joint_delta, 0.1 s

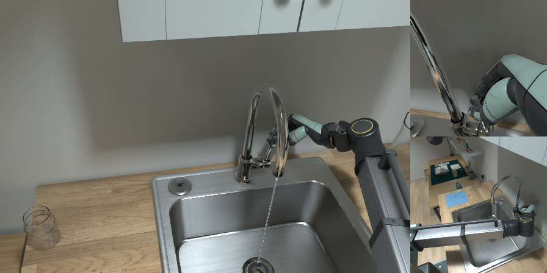R joints 108 91 192 145 64 -63 -21, -15 -830 139, 77 -12 -63, 1 -98 19, 3, tips 17 36 124, 21 52 124, 4 55 125, -12 50 122. Torso joints 621. Camera 340 -130 772, -18 -75 -63, -98 21 3

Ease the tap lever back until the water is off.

R496510510511456479563497t501522491i498492497m500493497r500501500
